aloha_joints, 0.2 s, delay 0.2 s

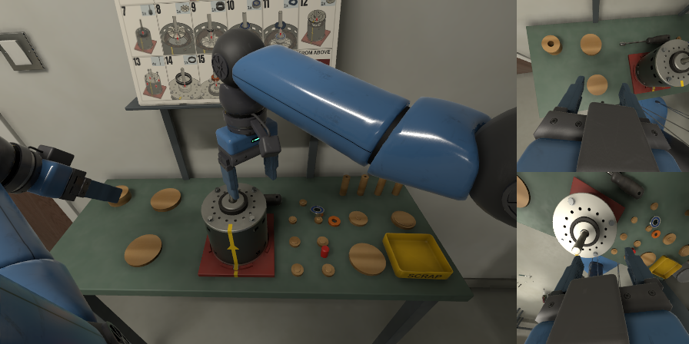R joints -44 29 72 -1 -102 12, 459 150 1001, 0 -1 -100, 53 -85 1, 78. L joints 47 4 103 33 -93 -64, 452 444 1010, 53 -22 -82, -39 -92 0, 66. Torso joints 832. Base. Camera 105 140 1314, 77 -1 -64, -5 -100 -5
[0.829, 0.070, 1.796, 0.569, -1.624, -1.125, 0.70, -0.772, 0.510, 1.262, -0.010, -1.779, 0.213, 0.83, 0.832, 0.000, 0.000, 0.000]

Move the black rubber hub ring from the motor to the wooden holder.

[0.829, 0.068, 1.799, 0.570, -1.625, -1.125, 0.70, -0.810, 0.653, 0.918, -0.005, -1.573, 0.278, 0.83, 0.832, 0.000, 0.000, 0.000]
